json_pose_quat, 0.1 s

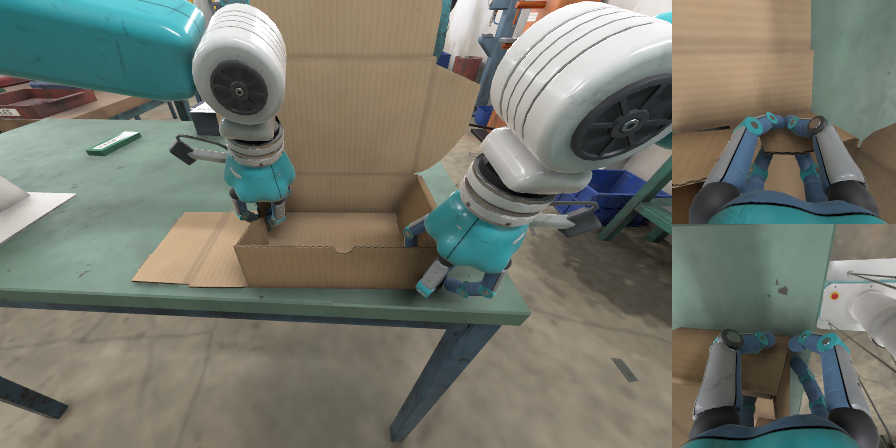R 353 -125 26, 18 5 -98, -68 73 -9, 28, tips 0 -22 120, 16 0 119, 0 19 119, -32 0 122. L 465 108 32, 28 15 -95, 69 66 31, 3, tips 0 8 123, 8 0 122, 0 -8 123, -7 0 122. Base. Head 0 40. Camera 161 0 268, 77 0 -64, 0 -100 0
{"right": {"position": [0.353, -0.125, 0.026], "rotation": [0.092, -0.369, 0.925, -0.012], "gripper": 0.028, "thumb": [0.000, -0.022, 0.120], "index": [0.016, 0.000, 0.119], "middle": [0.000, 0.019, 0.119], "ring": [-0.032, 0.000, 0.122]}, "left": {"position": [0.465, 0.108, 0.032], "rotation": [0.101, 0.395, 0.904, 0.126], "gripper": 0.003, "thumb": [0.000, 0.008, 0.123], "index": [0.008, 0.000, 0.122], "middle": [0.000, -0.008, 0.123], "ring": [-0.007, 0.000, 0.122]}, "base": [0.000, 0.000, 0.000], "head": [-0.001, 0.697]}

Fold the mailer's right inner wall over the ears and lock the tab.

{"right": {"position": [0.353, -0.128, 0.025], "rotation": [0.112, -0.363, 0.924, 0.039], "gripper": 0.016, "thumb": [0.000, -0.015, 0.119], "index": [0.008, 0.000, 0.116], "middle": [0.000, 0.011, 0.117], "ring": [-0.012, 0.000, 0.117]}, "left": {"position": [0.465, 0.110, 0.029], "rotation": [0.090, 0.396, 0.904, 0.132], "gripper": 0.000, "thumb": [0.000, -0.018, 0.103], "index": [-0.026, 0.000, 0.092], "middle": [0.000, 0.027, 0.091], "ring": [0.027, 0.000, 0.092]}}
